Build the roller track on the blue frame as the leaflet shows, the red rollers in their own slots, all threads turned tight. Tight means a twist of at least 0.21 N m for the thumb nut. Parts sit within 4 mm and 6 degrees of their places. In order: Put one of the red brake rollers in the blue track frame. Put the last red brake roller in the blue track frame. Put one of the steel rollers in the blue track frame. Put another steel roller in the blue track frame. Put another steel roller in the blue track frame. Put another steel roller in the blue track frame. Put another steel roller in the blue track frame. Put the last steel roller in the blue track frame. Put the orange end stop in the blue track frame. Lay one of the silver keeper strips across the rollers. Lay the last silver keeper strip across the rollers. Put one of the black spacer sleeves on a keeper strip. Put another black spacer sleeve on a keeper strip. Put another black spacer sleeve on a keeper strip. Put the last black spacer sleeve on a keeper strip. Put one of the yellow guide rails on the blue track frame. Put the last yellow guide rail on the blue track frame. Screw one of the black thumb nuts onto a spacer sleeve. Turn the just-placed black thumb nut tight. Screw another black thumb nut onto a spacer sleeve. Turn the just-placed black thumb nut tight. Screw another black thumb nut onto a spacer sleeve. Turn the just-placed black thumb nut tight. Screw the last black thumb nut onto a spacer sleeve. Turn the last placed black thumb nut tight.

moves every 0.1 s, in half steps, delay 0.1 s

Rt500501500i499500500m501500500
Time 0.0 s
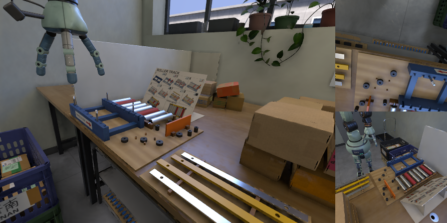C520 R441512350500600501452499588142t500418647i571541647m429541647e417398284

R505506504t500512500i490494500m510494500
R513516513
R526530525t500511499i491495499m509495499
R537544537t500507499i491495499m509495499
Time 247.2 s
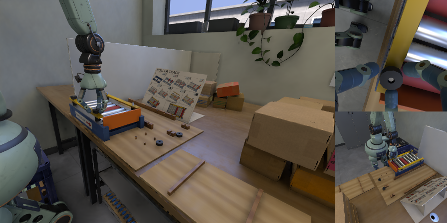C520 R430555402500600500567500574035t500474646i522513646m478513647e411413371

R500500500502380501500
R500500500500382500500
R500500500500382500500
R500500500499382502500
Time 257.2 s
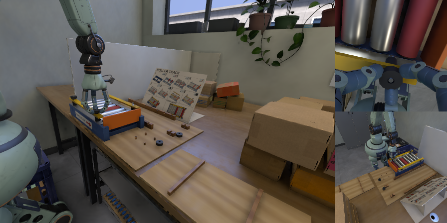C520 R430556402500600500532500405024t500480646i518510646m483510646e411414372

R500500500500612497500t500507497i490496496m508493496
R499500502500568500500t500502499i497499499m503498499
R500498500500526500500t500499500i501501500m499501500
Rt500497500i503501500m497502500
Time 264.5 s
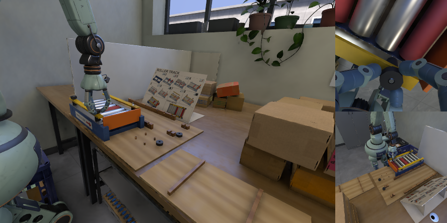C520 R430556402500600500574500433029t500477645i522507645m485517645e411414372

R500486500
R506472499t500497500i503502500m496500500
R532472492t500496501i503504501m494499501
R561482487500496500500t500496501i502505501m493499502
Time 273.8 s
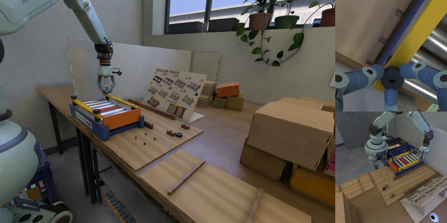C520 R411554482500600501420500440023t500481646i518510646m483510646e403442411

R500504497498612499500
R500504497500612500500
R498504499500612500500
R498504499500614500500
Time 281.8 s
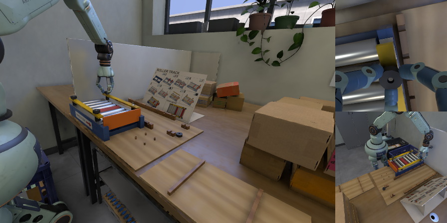C520 R411555482500600500599500488023t500480646i517510646m482510646e403442412

R500498500501618498500
R500498500501620498500
R500500500500620500500
R500500500500610500500t500508497i492494496m509493496
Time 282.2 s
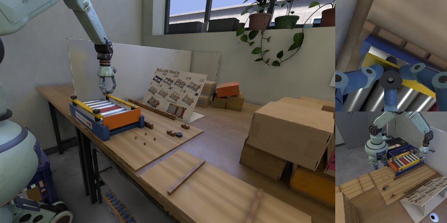C520 R411555482500600500553500415023t500481646i516511646m482510646e403442411

R500498500498572499500t500503499i497498499m503498499
R500498500498526499500t500499500i501500500m499500500
Rt500497500i503502500m497501500
R500500500t500496500i503502500m496502500
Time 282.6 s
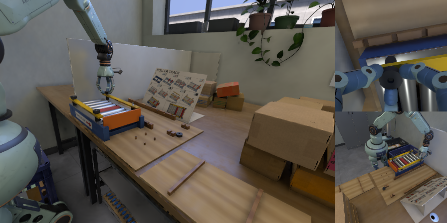C520 R411555482500600500513500401026t500479647i518511646m481511647e403442412

R500500500500500500500
Rt500497500i502501500
R500500500500492500500i502501500
R500500500500450500500
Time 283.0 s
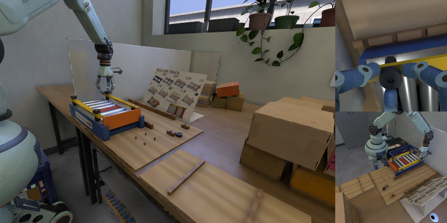C520 R411555482500600500513500401033t500475647i520513646m477512647e403442412

R500500500502406501500i502500500
R500500500502386501500
R500500500500382500500
R500500500499380502500
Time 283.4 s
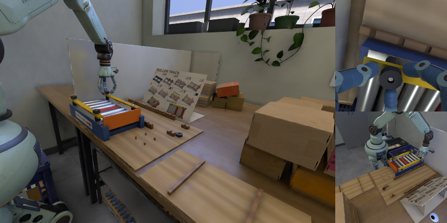C520 R411555482500600500573500432035t500475646i522513646m477512647e403442411

R500500500499380502500
R500500500499380502500
R500500500500380503500
R500500500500380503500
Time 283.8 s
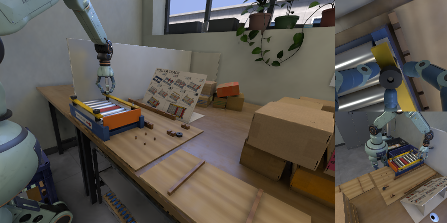C520 R411555482500600500599500515035t500475646i522513646m477512647e403442412

R500500500500382500500
R500500500500380500500
R500500500499380502500
R500500500499382502500
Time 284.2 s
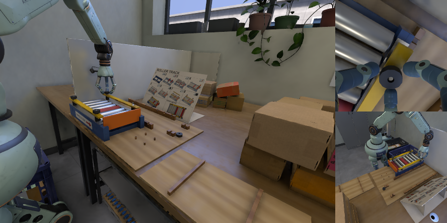C520 R411555482500600500550500587035t500475646i522513646m477512647e403442412

R500502500500382503500
R500500500500380503500
R500500500500380500500
R500500500500380500500
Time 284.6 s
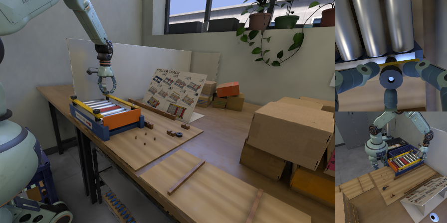C520 R411555482499600500474500597035t500475646i522513646m477512647e403442412

R500500500500382500500
R500500500499380502500
R500500500499380502500
R500500500502382501500
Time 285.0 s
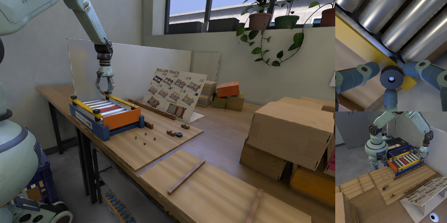C520 R411555482500600500404500529035t500475646i522513646m477512647e403442412

R500500500502382501500
R500500500499380502500
R500500500499380502500t500505500i496498500m505498500
R500500500500382500500
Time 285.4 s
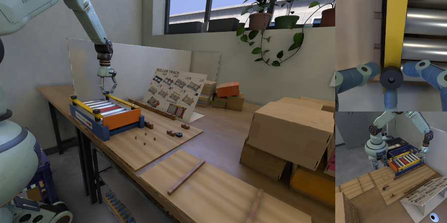C520 R411555482500600500417499444035t500475646i522513646m477512647e403442412

R500500500502390501500t500505500m505497500
R500500500502432501500t500501500i499500500m502499499
R500500500500486500500t500504498i495497498m506497497
R500500500498548499500t500507497i491494496m511495495
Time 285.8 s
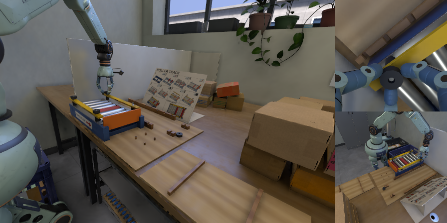C520 R411555482500600500466500406027t500479647i519511646m481510647e403442412

R500500500500596500500t500505498i493496497m508496497
R500500500501614498500t500506498i492497497m508495497
R500500500500616497500i490497496m508494496
R500500500498620499500t500507497i489496495m510493495
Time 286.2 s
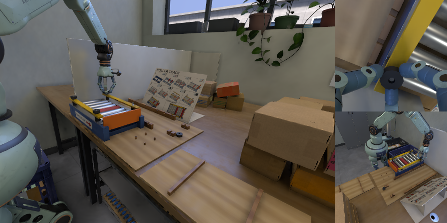C520 R411555482500600500414500449024t500480646i519509646m483510646e403442412

R500500500500620500500t500509496i487495494m511492494
R500500500501620498500m512492494
R500498500501618498500
R500498500500618500500
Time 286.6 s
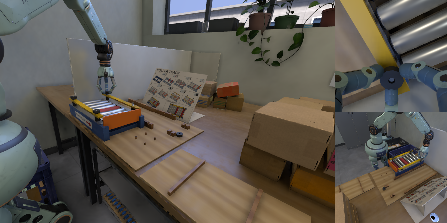C520 R411555482500600500407500536023t500481646i518509646m483510646e403442411

R500500500500620500500i487496494
R500500500498618499500
R500498500498620499500
R500500500501618498500
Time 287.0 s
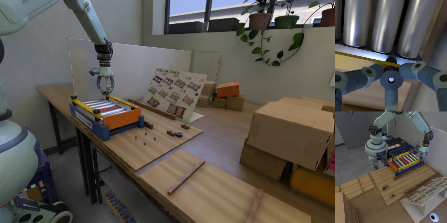C520 R411555482500600500469500595023t500481646i518509646m483510646e403442412

R500500500501620498500
R502498501500618500500
R502500501500618500500
R500500500500618497500
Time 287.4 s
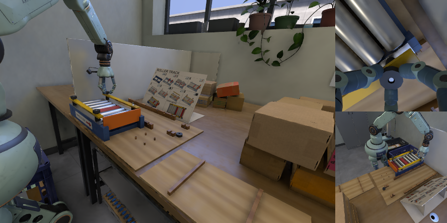C520 R411555482500600500555500584023t500480646i518509645m483510646e403442412

R500498500500620497500
R502500501500618500500
R502500501500620500500
R500498500500620497500i487497495m511492494
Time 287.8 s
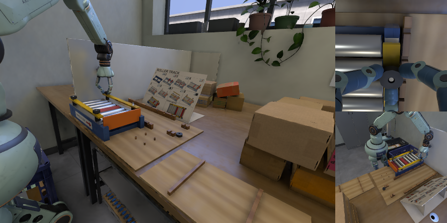C520 R411555482499600500599501510023t500480646i518509645m483509646e403442412

R500498500500620497500
R501500498501618498500
R501500498501618498500
R500500500501620498500
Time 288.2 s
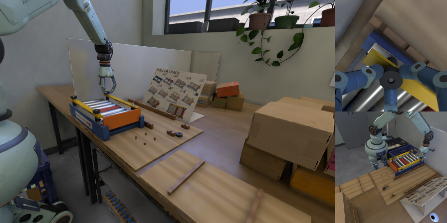C520 R411555482500600500577500437023t500480646i517510645m482509646e403442412

R500500500500612500500t500507497i491497496m509494495
R500498500500570500500t500502499i497499499m503498499
R500500500498526499500t500499500i501500500m499500500
Rt500496500i503501500m498501500
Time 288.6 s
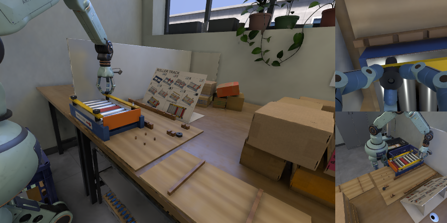C520 R411555482500600500512500401025t500480646i518510646m482510647e403442412

Rt500496500i503502500m497501500
hold
Ri501501500m497502500
R500500500500492500500t500499500i501501500
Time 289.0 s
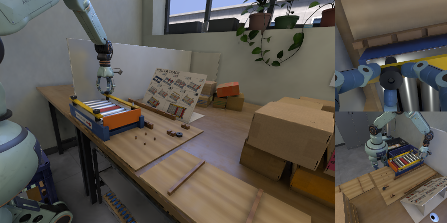C520 R411555482500600500512500401032t500476646i521512646m479511647e403442412

R500500500500454500500
R500500500502412501500t500499501i501501501
R500500500500394503500i501501501m500501500
R501500498499390502500
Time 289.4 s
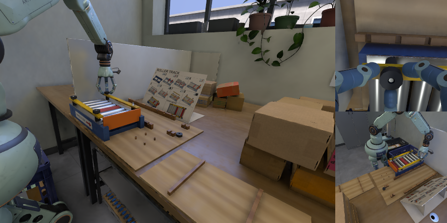C520 R411555482500600500544500410034t500475646i521512646m477512647e403442412

R500500500500388500500t500499500
R500500500500388500500
R500500500499390502500
R500500500499390502500
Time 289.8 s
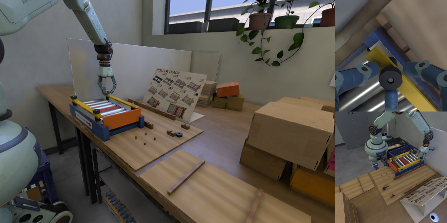C520 R411555482500600500599500483036t500474647i522513647m477513647e403442412

R500500500500390503500
R500500500500390503500
R500500500500390500500
R500500500500388500500
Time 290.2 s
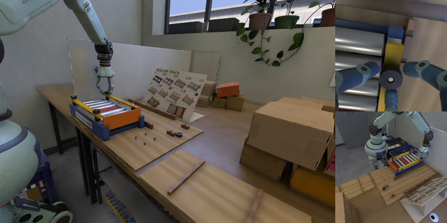C520 R411555482500600500579500561036t500474647i522513647m477513647e403442412

R500500500499388502500
R500500500499390502500
R500500500499390502500
R500500500502390501500
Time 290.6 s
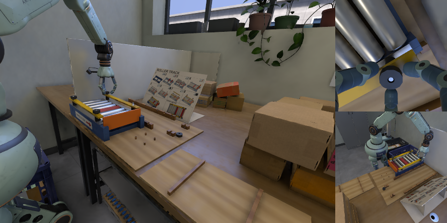C520 R411555482500600500507500600036t500474647i522513647m477513647e403442412

R500500500502390501500
R500500500499388502500
R500500500499388502500
R500500500500388500500
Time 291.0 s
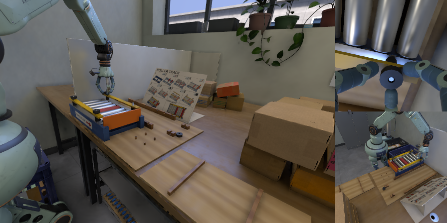C520 R411555482500600500431500572036t500474647i522513647m477513647e403442412

R500500500500388500500
R500500500500390500500
R500500500500390500500
R500500500499390502500
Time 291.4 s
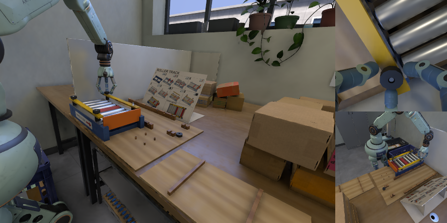C520 R411555482500600500400500497036t500474647i522513647m477513647e403442412

R500500500499390502500
R500500500502388501500t500506500i496497500m504497500
R500500500502388501500
R500500500499398502500i495497500m505497500
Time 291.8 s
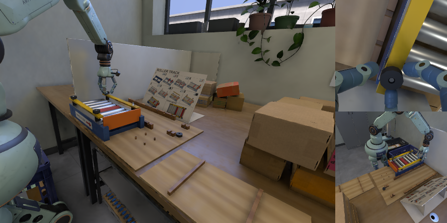C520 R411555482500600500435500424032t500477647i521512647m479512647e403442412

R500500500500438500500t500502499i497498499m503499499
R500500500500490500500t500505498i494496497m507497497
R500500500500548500500t500509496i489493494m511495494
R500500500500594500500t500507497i491495496m509496496
